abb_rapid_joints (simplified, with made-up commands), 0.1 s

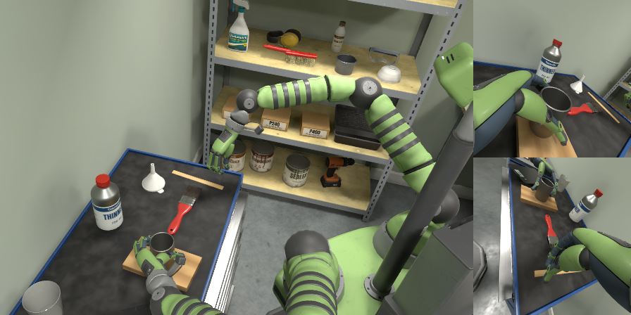R joints -17 61 42 76 -30 52 -44, 524 252 92, 4 -8 -100, -24 97 -9, 13, tips 15 27 147, 23 55 144, 6 55 144. L joints -22 -53 -86 135 25 23 -54, 292 538 68, 58 -58 -57, -76 -64 -11, 74, tips 15 5 145, 23 -83 144, 6 -85 144. Torso joints 441. Camera -391 747 1025, 66 -39 -65, -44 -89 9
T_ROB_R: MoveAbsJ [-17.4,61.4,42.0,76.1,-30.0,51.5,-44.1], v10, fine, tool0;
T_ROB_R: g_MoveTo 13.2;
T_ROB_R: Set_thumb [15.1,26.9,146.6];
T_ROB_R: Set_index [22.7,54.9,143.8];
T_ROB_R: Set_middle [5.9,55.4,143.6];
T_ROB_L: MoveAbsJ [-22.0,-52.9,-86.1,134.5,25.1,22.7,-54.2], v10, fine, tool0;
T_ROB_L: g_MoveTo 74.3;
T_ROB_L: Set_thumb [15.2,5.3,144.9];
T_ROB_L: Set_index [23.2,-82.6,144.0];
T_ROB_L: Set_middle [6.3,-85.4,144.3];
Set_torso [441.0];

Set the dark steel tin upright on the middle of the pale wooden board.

T_ROB_R: MoveAbsJ [-17.8,67.6,44.6,69.8,-30.2,58.4,-55.2], v300, fine, tool0;
T_ROB_R: g_MoveTo 13.6;
T_ROB_R: Set_thumb [15.2,26.6,146.6];
T_ROB_R: Set_index [22.7,55.1,143.9];
T_ROB_R: Set_middle [5.9,55.5,143.5];
T_ROB_L: g_MoveTo 59.4;
T_ROB_L: Set_thumb [15.1,-3.8,146.4];
T_ROB_L: Set_index [22.4,-73.3,142.9];
T_ROB_L: Set_middle [6.3,-78.6,143.0];
